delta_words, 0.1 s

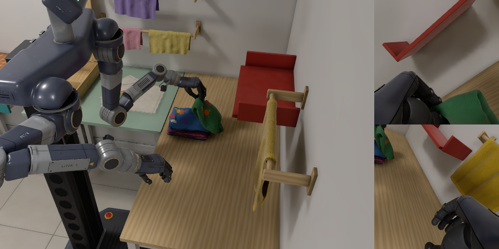R -105 869 763, 12 99 8, 86 -14 50, 30, tips 15 24 124, 21 69 125, 4 69 125, -13 70 122, -28 72 109. L 65 983 1365, 53 85 -9, -83 53 14, 0, tips 12 -36 125, 21 -50 126, 3 -53 126, -12 -47 122, -28 -49 110. Base. Camera 1982, 0 64 77, 100 0 0

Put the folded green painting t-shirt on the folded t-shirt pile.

R right 0 close 1t500501500i500500500m500500500l500500500 L left 22 down 9 away 3 tipright 1 close 1t508463481i499520491m502511494r500500500
